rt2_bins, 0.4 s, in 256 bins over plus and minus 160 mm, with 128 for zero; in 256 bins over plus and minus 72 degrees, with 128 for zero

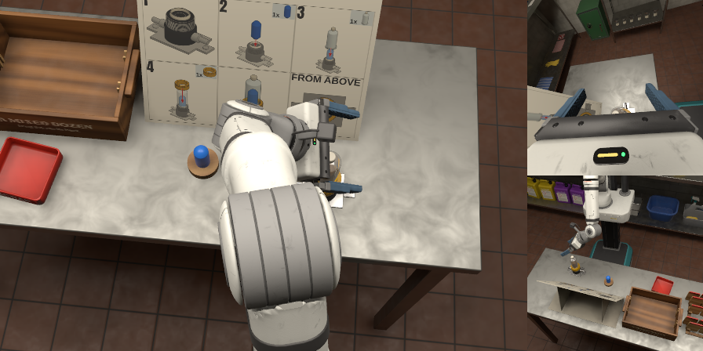R 575 -77 218, 15 -76 -63, -98 -3 -20, 110. Camera 139 58 1192, 37 0 -93, 2 -100 0

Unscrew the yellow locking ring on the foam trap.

0 131 176 59 125 142 140 0
